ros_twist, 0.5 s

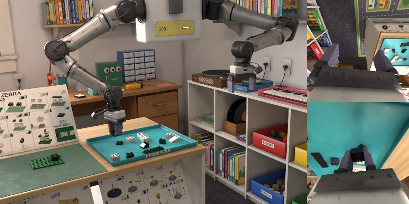R 197 -350 856, 0 0 -100, -89 -45 0, 30. L 393 192 1039, 0 0 -100, 0 -100 0, 94. Base. Camera 1779 -664 1379, -93 29 -24, 31 95 -4

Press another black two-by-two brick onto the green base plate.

right_twist: {linear: {x: 0.051, y: -0.227, z: -0.004}, angular: {x: 0.00, y: 0.00, z: -0.19}}
right_gripper: {position: 0.000}
left_twist: {linear: {x: 0.000, y: 0.000, z: 0.000}, angular: {x: 0.00, y: 0.00, z: 0.00}}
left_gripper: {position: 0.094}
cmd_vel: {linear: {x: 0.000, y: 0.000}, angular: {z: 0.000}}
